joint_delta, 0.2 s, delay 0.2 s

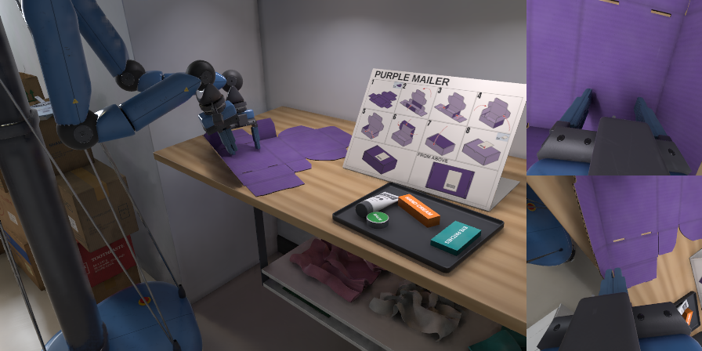R joints -9 -10 118 1 -93 -81, 421 -159 111, 26 6 -96, 96 -1 26, 4. L joints -15 17 70 14 -82 -76, 519 39 18, 1 -26 -97, -100 0 -1, 78. Torso joints 781. Base. Camera 125 -1282 559, 29 86 -43, 93 -36 -9

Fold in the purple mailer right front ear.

R452357458418811562496 L501500475503515494516 T499 B500500500
